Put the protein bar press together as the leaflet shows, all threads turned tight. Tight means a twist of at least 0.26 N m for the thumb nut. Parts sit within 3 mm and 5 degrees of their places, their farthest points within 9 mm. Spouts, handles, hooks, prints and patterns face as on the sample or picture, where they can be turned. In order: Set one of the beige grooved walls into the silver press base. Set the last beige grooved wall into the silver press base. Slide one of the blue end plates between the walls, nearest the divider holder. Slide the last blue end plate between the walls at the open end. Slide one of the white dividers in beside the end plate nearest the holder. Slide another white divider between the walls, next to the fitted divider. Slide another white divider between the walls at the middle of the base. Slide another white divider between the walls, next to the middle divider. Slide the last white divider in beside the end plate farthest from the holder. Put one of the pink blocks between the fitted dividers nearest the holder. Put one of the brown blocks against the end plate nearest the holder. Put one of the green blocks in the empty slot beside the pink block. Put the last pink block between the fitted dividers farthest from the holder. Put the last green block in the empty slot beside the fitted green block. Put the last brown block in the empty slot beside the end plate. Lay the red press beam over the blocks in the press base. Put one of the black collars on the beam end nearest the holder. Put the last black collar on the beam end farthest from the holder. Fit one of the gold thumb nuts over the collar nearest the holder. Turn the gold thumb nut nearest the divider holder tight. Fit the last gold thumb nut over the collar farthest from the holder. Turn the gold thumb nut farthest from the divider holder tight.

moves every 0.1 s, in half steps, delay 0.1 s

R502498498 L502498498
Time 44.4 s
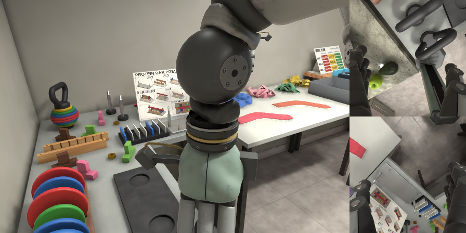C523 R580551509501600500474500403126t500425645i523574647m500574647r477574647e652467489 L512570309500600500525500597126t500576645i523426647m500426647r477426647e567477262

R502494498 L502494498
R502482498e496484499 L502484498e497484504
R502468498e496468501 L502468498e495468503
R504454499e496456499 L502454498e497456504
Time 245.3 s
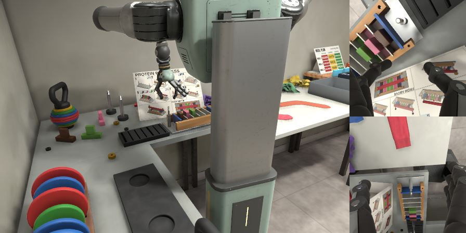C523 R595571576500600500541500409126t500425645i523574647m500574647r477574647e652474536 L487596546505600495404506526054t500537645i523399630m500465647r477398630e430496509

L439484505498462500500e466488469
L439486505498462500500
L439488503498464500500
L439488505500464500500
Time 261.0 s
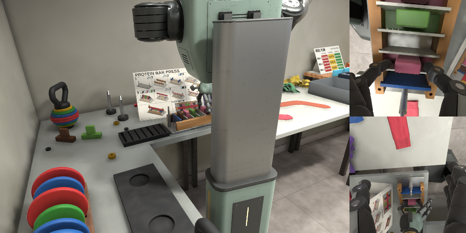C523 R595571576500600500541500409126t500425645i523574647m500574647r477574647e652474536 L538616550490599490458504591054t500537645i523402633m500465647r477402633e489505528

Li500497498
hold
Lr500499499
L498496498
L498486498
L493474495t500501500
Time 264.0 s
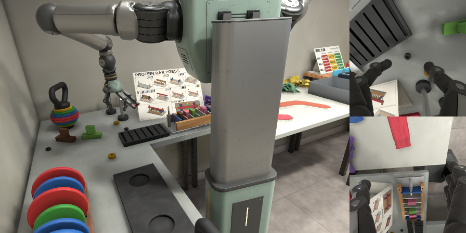C523 R595571576500600500541500409126t500425645i523574647m500574647r477574647e652473536 L423600519507600496402507520055t500537645i523398630m500465647r477397629e399495459

L399512471504478501500
L401512474504478501500
L415512476502480500500
L430514480502484502500
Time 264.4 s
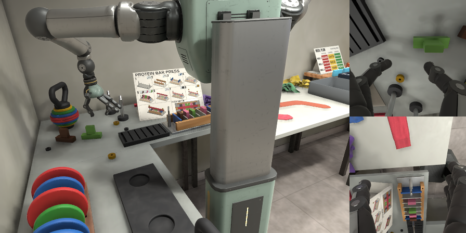C523 R595571576500600500541500409126t500425645i523574647m500574647r477574647e652473536 L401604513508600499400508503055t500537645i523398630m500465647r477397629e398499447

L459516488502490502500
L483518493
L498512498
hold
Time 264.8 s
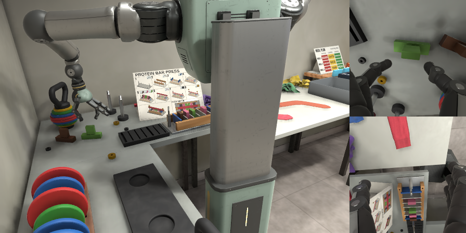C523 R595571576500600500541500409126t500425645i523574647m500574647r477574647e652473536 L391608510507600501400507494055t500537645i523398630m500465647r477397629e398501445

hold
hold
hold
hold
L504498499
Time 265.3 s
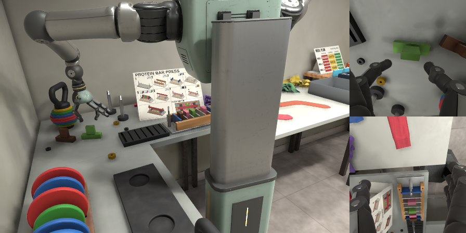C523 R595571576500600500541500409126t500425645i523574647m500574647r477574647e652473536 L391608510507600501400507495055t500537645i523398630m500465647r477397629e398501445

hold
L504498499
hold
hold
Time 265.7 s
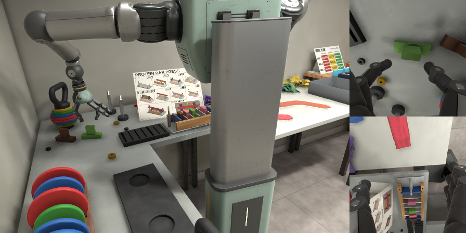C523 R595571576500600500541500409126t500425645i523574647m500574647r477574647e652473536 L391608511507600501400507495055t500537645i523398630m500465647r477397629e398501445

hold
L500506498
L498516500
L498528500498500500500
L498534500498500502500
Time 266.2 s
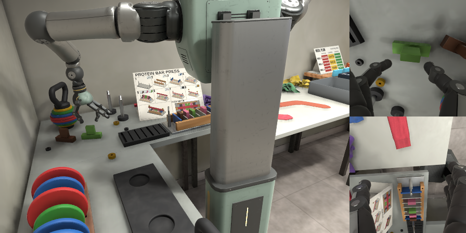C523 R595571576500600500541500409126t500425645i523574647m500574647r477574647e652473536 L391611511507600500400507494055t500537645i523398630m500465647r477397629e398501446

L498532498
L500528498
L500522498e503516510
L500518498e501518510
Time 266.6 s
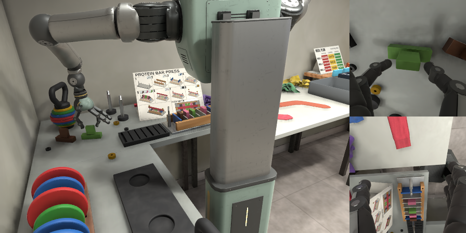C523 R595571576500600500542500409126t500425645i523574647m500574647r477574647e652473536 L390618511506600499400506494055t500537645i523398630m500465647r477397629e398503450

hold
hold
L502496500500500500500
L502498498t500496500m500504500
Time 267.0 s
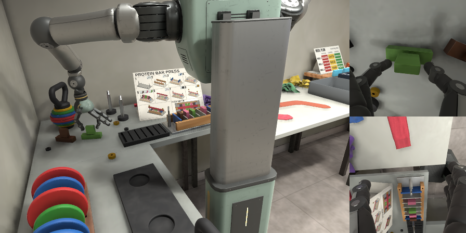C523 R595571576500600500541500409126t500425645i523574647m500574647r477574647e652473536 L390620511506600499400506494055t500537645i523398630m500465647r477397629e398505451

Lt500495500m500505500
Lt500495500m500505500
Lt500495500m500506500
Lt500495500m500506500
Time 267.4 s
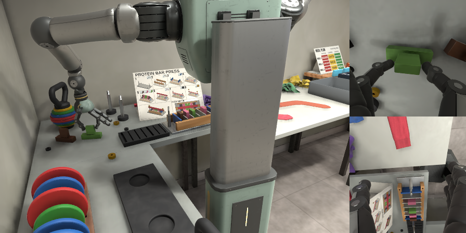C523 R595571576500600500541500409126t500425645i523574647m500574647r477574647e652473536 L390620511507600499400507494046t500533645i523398630m500469647r477397629e398505451

Lt500495500m500506500
Lt500495500m500506500
Lt500493498m500510497r500501501
Lt500481494i500502502m500529488r500504504
Lt500470487i500505504m500544476r500506505
